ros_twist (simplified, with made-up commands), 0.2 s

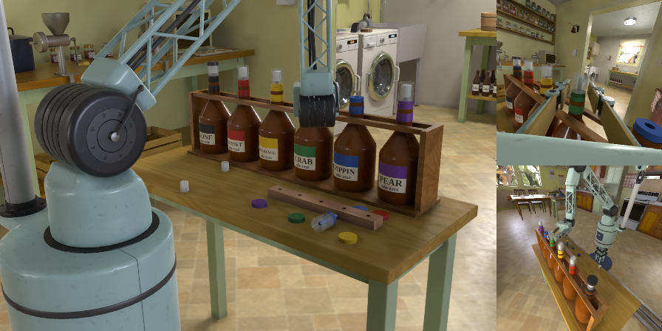R 881 175 305, 79 61 0, 61 -79 0, 47. Camera -404 -779 586, 68 66 -32, 69 -73 -3

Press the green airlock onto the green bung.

twist: {linear: {x: -0.002, y: 0.001, z: 0.002}, angular: {x: 0.00, y: 0.00, z: 0.00}}
gripper: {position: 0.051}
